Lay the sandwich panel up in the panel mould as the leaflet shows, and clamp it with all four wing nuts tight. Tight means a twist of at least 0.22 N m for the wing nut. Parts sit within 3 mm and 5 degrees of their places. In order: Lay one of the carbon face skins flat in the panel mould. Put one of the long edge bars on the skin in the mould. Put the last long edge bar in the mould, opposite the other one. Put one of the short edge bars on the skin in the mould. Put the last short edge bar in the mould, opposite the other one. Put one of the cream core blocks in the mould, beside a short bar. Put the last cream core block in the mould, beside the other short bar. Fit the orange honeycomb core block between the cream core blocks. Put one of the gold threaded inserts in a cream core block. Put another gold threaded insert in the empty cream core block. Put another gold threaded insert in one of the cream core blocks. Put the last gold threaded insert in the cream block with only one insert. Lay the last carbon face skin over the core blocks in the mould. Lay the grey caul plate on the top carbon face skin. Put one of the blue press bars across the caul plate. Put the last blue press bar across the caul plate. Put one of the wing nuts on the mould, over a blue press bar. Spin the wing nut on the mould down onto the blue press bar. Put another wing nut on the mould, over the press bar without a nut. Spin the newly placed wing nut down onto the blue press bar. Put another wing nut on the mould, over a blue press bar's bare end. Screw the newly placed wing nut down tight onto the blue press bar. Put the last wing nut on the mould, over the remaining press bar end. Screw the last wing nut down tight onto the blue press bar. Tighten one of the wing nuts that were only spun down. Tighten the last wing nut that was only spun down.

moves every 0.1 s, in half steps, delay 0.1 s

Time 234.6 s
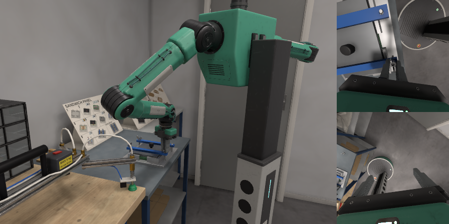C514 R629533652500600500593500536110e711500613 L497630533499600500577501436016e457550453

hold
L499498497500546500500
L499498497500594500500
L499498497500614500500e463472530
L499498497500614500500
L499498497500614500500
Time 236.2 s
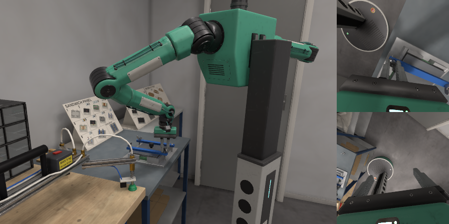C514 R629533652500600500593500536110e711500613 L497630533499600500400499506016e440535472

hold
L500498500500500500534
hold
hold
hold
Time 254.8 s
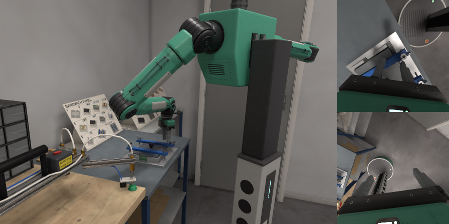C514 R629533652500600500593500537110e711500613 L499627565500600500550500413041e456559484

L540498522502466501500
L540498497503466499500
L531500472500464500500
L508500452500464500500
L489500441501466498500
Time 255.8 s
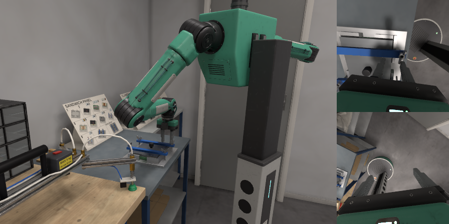C514 R629533652500600500593500536110e711500613 L499627559499600500592501461041e463564473

L505498546502464501500
L525498534502464501500
L538500509500466500500
L538500477500466500500
L532500458502466501500
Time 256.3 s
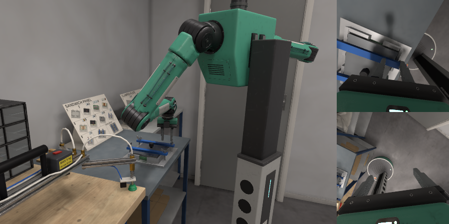C514 R629533653500600500593500537110e711500613 L500627567499600500600501492039e470570479

L527508463500478500500
L525516479
L514514492
L504506497
hold
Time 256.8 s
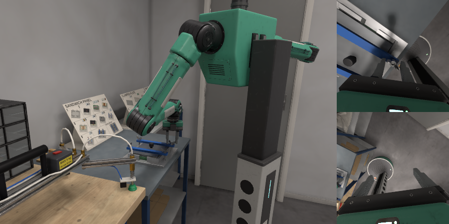C514 R630533652500600500593500536110e711500613 L507629561499600500600501509040e474572474

hold
hold
hold
L501498498500500500460
hold
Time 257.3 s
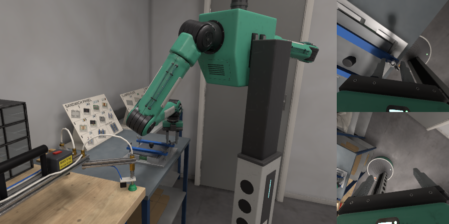C514 R629533652500600500593500536110e711500613 L507630561499600500600501508040e474572474

hold
L500500496502500501500
hold
hold
L500500496500546500500e479488509
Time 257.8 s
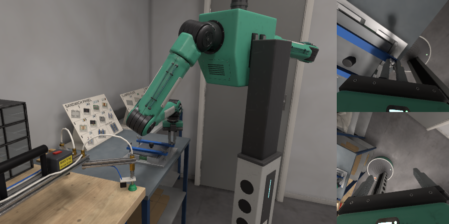C514 R629533652500600500593500536110e711500613 L507630561499600500600501509016e474572474

L500500496500592500500
L500500496500614500500
L498500495498616499500
L498500495497616501500
L497500494499616502500
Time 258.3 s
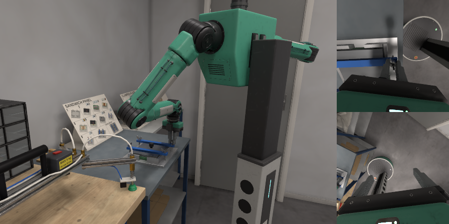C514 R629533652500600500593500536110e711500613 L507630561499600500579501439016e464566479

L496500495500616500500
L496500495500616500500
L496500495500614500500
L496500495499614502500e467464535
L495500497499616502500
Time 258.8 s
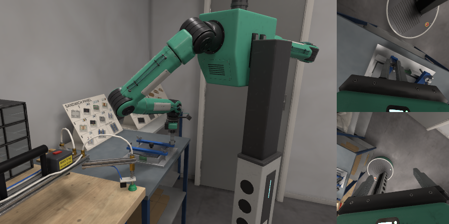C514 R629533652500600500593500536110e711500613 L507630561499600500487500401016e453555489

L495500497499616502500
L495500497500616500500
L495500497500616500500
L495500497499616502500
L495500497499608502500
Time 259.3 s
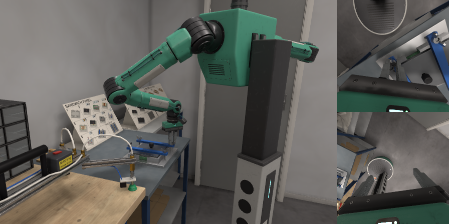C514 R629533652500600500593500536110e711500613 L507630561500600500408500461016e445545499

L496500495500570500500
L499498497500468500500
L500498496500446500500
hold
hold
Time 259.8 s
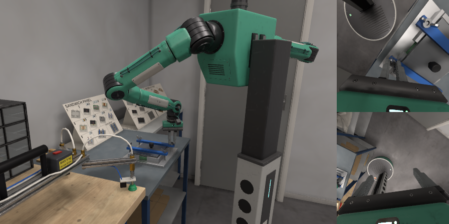C514 R629533652500600500593500536110e711500613 L507630561499600500401499485016e444542502

hold
L499500497500500500524
hold
hold
hold
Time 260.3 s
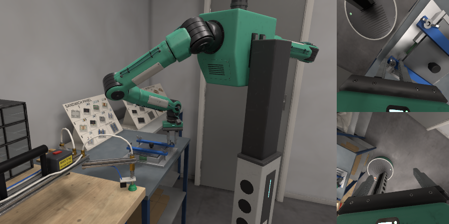C514 R629533652500600500593500536110e711500613 L507630561499600500401499485040e444542502

L501486498
L499462497500498500500
L490448501500482500500
L476454507500450500500
L463468509500424500500
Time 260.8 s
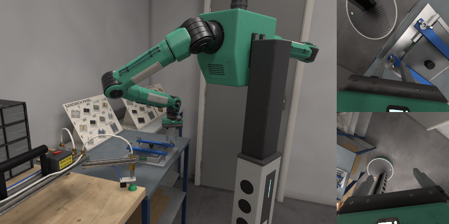C514 R629533652500600500593500536110e711500613 L506623562499600500402499480040e442540501

L456482510500412500500
L454490513500410500500
L455492512500410500500
L455490512500410500500
L454492513499410502500
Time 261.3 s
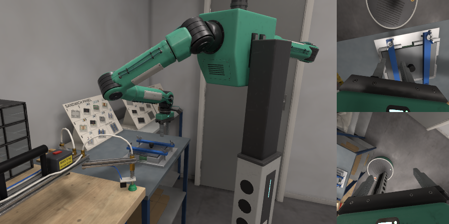C514 R629533652500600500593500537110e712500613 L495618565500600500444500417040e442541492

L456492514501410503500
L457492513502410501500
L455492512502410501500
L455492512500410500500
L455492512500410500500
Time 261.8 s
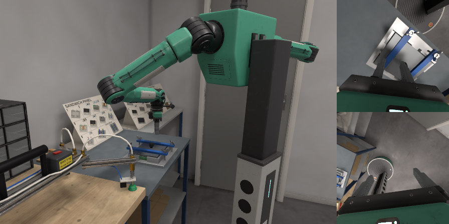C514 R629533652500600500593500536110e712500613 L483616569500600500523500403040e444544487

L454490513500410500500
L454492513499408502500
L456492514499408502500
L457492513502410501500
L455490512502410501500
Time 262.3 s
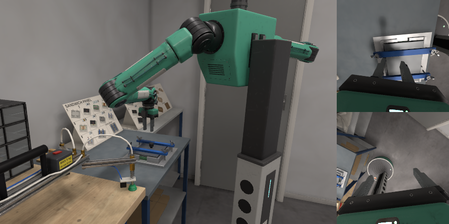C514 R629533652500600500593500536110e712500613 L471614573500600499588500452040e446547485

L455498512499410502500
L455512512499410502500
L462528511500424500500
L477544505500452500500
L490542501502478501500
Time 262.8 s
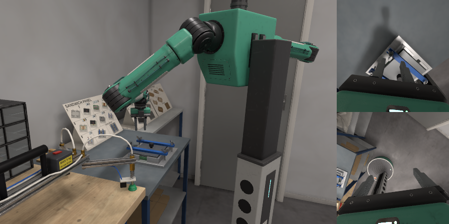C514 R629533652500600500593500536110e712500613 L459617577500600500594500533040e451553485

L496524498
hold
hold
hold
L501504498500484500500
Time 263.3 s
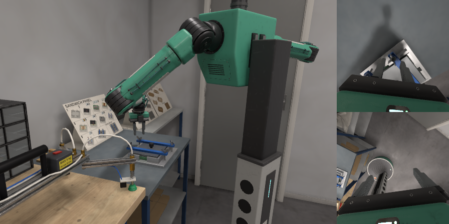C514 R629533652500600500593500536110e712500613 L458622577500600500592500538040e452554485

L503512499500468500500
L504520497500466500500
L504524497500472500500
L501526498500484500500
L499526497500494500460
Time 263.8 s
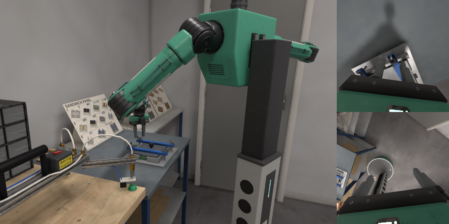C514 R629533652500600500593500536110e712500613 L459627577500600500581500559040e455557485

L499516497
hold
hold
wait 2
L501502498500538500500
L501502498500574500500
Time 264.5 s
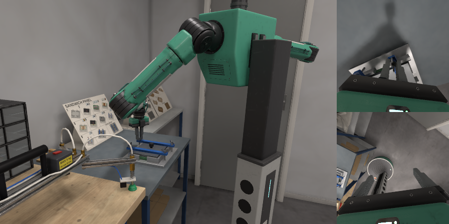C514 R629533652500600500593500536110e711500613 L459629577500600500580500560016e456558486

L501500498500590500500
L501500498501588498500
L502500496501570498500
L499498497500476500500
hold
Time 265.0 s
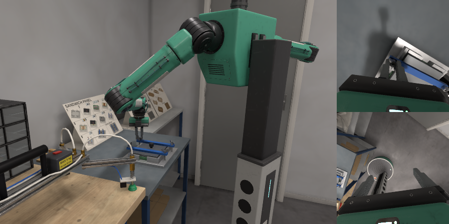C514 R629533652500600500593500536110e711500613 L459629577500600500600500497017e451553487

hold
hold
hold
L501498498500498500524
hold
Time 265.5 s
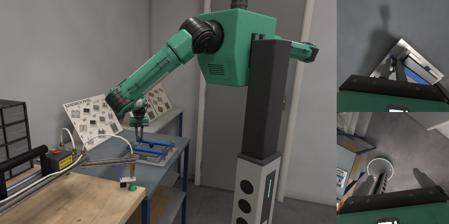C514 R629533652500600500593500536110e712500613 L459629577500600499598500518019e452554487

hold
L499500497
L499490497
L500464496
L497446489500484500500
L491448470500452500500
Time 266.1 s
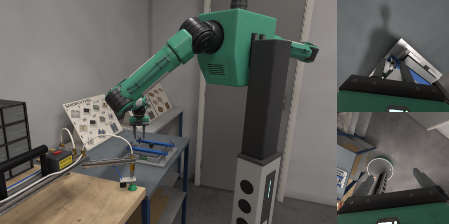C514 R629533652500600500593500536110e712500613 L459626577500600499598500519040e451554486

L487460454500424500500
L484474446500412500500
L482482445500408500500
L484486446499406502500
L484486446499406502500
